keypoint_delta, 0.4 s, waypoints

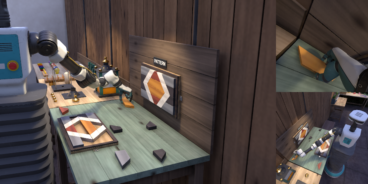R -88 598 1899, 3 100 1, 95 -3 30, 31, tips 15 12 124, 15 73 125, 6 44 74, -10 40 65, -22 39 59. Base. Camera 622, 0 27 96, 100 1 0

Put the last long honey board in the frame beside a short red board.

R498470500515500505485501495t501523497i502478495m500500495r500500496l501501496 B500500500
